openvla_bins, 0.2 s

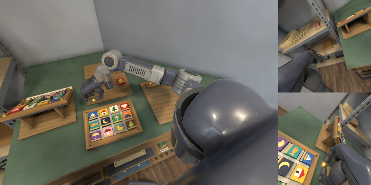R -217 38 632, -4 66 75, -97 16 -19, 6, tips 18 32 106, 18 61 108, 6 44 65, -11 43 57, -22 41 52. L -482 297 252, 0 66 75, 68 55 -48, 96, tips 15 12 123, 21 -106 124, 4 -106 125, -13 -107 122, -28 -104 102. Base. Head -43 49. Camera 590, 0 -66 -76

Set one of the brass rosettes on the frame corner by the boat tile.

100 150 130 127 120 116 5 128 128 128 128 128 128 128 128 128 128 128 128 128 128 128 128 128 128 128 128 128 255 128 128 128 128 128 128 128 128 128 128 128 128 128 128 128 128 128 128 128 128
